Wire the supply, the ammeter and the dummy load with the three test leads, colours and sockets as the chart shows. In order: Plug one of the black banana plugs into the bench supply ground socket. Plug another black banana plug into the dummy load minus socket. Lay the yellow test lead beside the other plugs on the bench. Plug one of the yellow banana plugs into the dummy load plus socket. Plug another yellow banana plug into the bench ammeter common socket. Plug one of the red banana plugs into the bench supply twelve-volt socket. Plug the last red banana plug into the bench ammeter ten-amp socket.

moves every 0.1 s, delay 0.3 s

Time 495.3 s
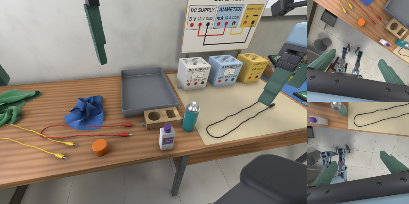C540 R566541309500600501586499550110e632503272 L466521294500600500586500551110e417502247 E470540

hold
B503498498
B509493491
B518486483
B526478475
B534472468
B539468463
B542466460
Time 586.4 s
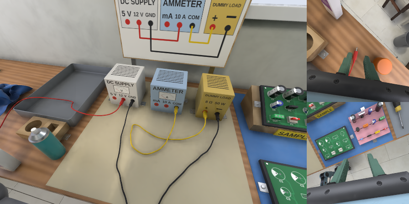C544 R633543241510597524593500463049e635539168 L359596314513591460405500468030e357542259 E514544

hold
L501507500500501500497
L502516500500502500500
L503521501500502499500
L502522500
L500517500500501500500
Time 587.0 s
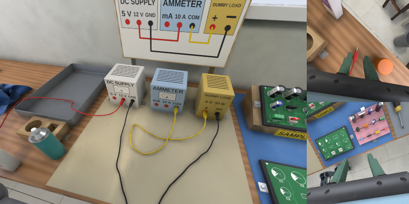C544 R633543241510597524593500463049e635539168 L359598314513591460405500469027e357543260 E514544

L500510500
L500505500
hold
hold
hold
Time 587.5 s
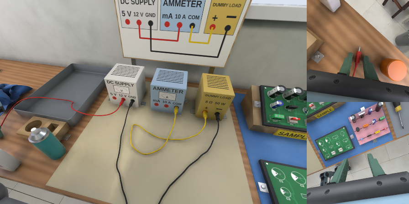C544 R633543241510597524593500463049e635539168 L360606314513591460404500471027e358544261 E514544

L500501500500500500492
L499500501500500500472
hold
hold
hold
L500499500
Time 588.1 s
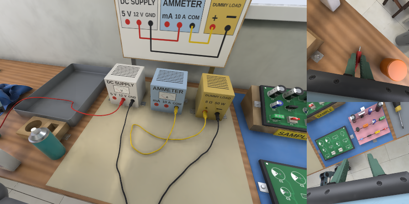C544 R633543241510597524593500463049e635539168 L360606314513591460404500471011e358544261 E514544

L500496500
L501490501500499500500
L506481504500495500500
L512472508500490500500
L522464514500484500500
L531459519500479500500
L541459521500475500500
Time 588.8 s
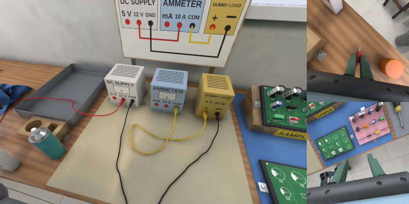C544 R633543241510597524593500463049e635539168 L361601315515591461406500466011e358543261 E514544

L548462520499472500500
L553466519499471500500
L556469518500471500500
L558471517500471500500e504493509
L558472516500470499500e504492509
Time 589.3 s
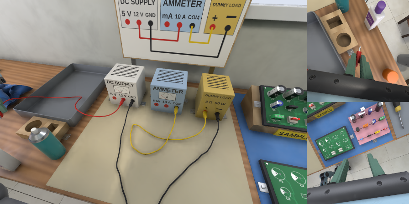C544 R633543241510597524593500463049e635539168 L381580326529591470429500429011e361541267 E514544

L558477513500470499500e505494509
L559485508500471499500e505497509
L562493504500471500500e504498508
L563501499500470500500e505498508
L563506496501471499500e506498511
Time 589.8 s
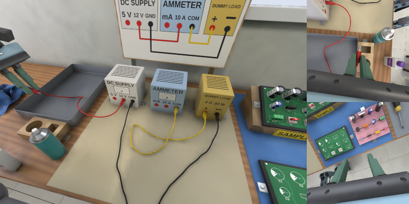C544 R633544241510597524593500463049e635540168 L413566334541591490475500403011e363538272 E514544

L563508495501471499500e510498516
L563509494500471499500e517496524
L563510494500470499500e525493528
L562509494500470499500e532491535
L561509494500471500500e540490539
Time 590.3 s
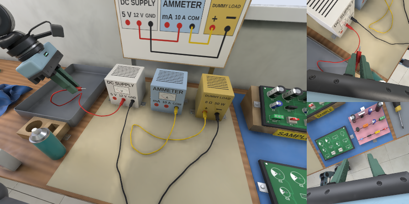C544 R633544241510597524593500463049e635539168 L446567333540591512528500404011e369537280 E514544

L556507494500474499500
L548507494500477499500
L535505496500483499500
L522503497500489500500
L509501499
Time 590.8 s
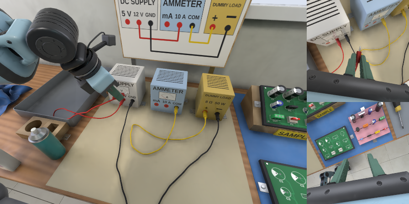C544 R633543241510597524593500463049e635539168 L478571330529591530571500430011e390532299 E514544

L502500500
hold
hold
L500500500
hold
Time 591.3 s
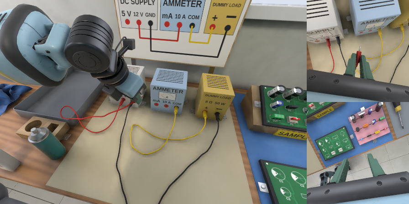C544 R633543241510597524593500463049e635539168 L486573329525591534580500440011e397531303 E514544

L503503500500498500500
L507506501500496500500
L514513502500494500500
L522520503500490499500e526503512
L530528506500486499500
L537534510500483500500
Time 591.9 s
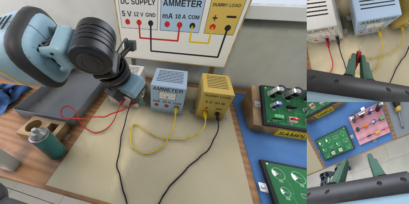C544 R633543241510597524593500463049e635539168 L488574330524591535583500444011e400532305 E514544

L538536511500483500500
L533533510500484500500
L524524509501487499500
L515516507501492499500
L509509505500496500500
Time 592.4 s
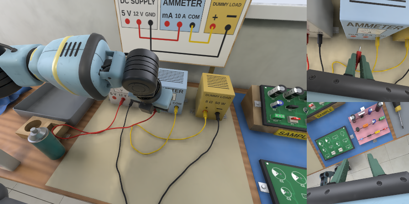C544 R633543241510597524593500463049e635539168 L505591334513591540595500468011e424538312 E514544

hold
hold
hold
hold
hold
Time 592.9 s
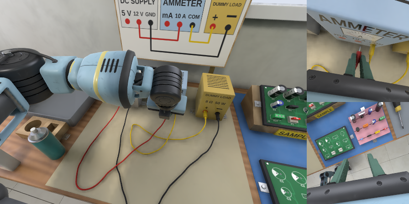C544 R633543241510597524593500463049e635539168 L511597337509591541598500479011e430541313 E514544

hold
L499499500
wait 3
L497501502
L495503504e494498499
L496503506
L500501508
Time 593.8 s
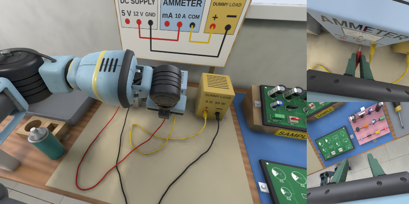C544 R633543241510597524593500463049e635539168 L511597337509591541598500479011e429541313 E514544

L502502509
L503500508
L501500506
hold
hold
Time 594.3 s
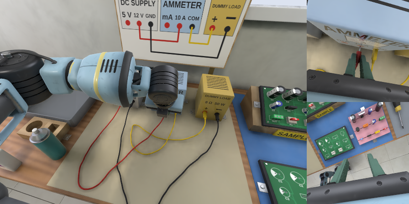C544 R633544241510597524593500463049e635540168 L510599341509591541598500479011e429542313 E514544

hold
L502501508
L503501513
L503501515
L504501517
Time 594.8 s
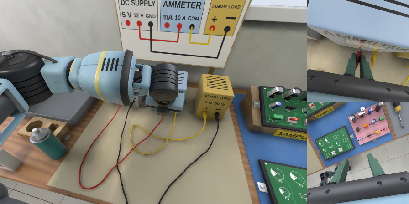C544 R633544241510597524593500463049e635540168 L510598342509591541598500479011e430542314 E514544

L504501518
hold
hold
L504501519
L504500521
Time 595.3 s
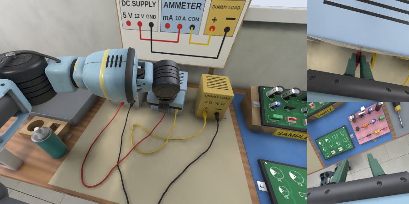C543 R634544241510596524593500463049e635540169 L511598344508592538598501478011e431542314 E514544

hold
hold
L502499514
L502499510504500498506
L501500506
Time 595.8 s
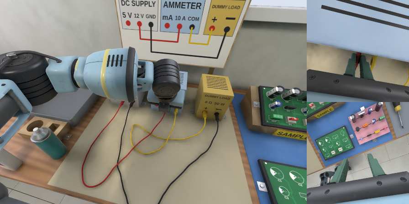C544 R634544241510596524593500463049e635540169 L511599345508592538598501478011e432542314 E514544

L501500501503499498512
L501499500
L500500497501500500500
hold
L500499499500500500507
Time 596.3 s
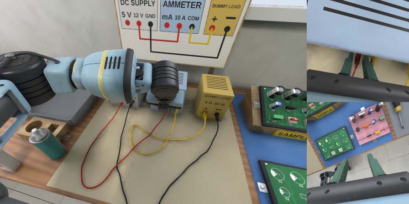C544 R633544241510597524593500463049e635540168 L511599344509591541598500479024e430543313 E514544

L500494498e498493500
L498487496500500500503
L494477489
L489470481500500500507
L482467472
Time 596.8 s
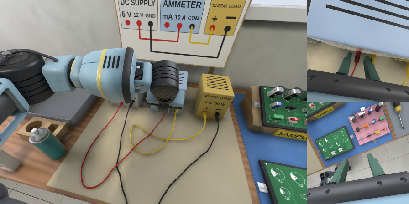C544 R633544241510597524593500463049e635539168 L510596343509591541598500479034e430540313 E514544

Re500501500 L477466466500500500506e477479495
Re500501500 L475467463e477478494
L475469464500500501503e479479493
L480476472
L487484482
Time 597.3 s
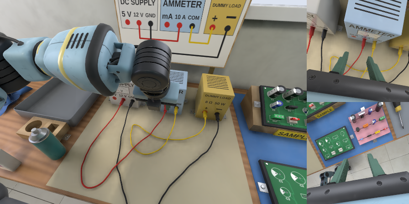C544 R633543241510597524593500463049e635539168 L501578328510590542598499479047e420530311 E514544

L494493492
L499497498
hold
hold
hold
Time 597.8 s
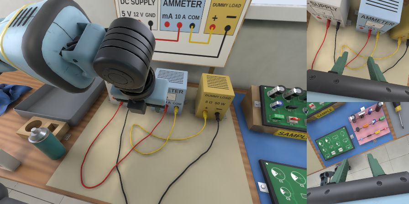C544 R633543241510597524593500463049e635539168 L495570319509591541598500479050e415525309 E514544

hold
hold
hold
hold
hold
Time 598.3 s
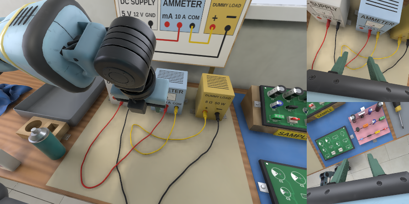C544 R633543241510597524593500463049e635539168 L495570319509591541598500479050e415525309 E514544

hold
hold
hold
hold
hold
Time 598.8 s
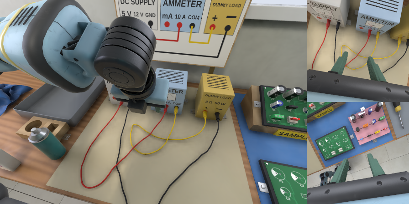C544 R633543241510597524593500463049e635539168 L495570319509591541598500479050e415525309 E514544

done
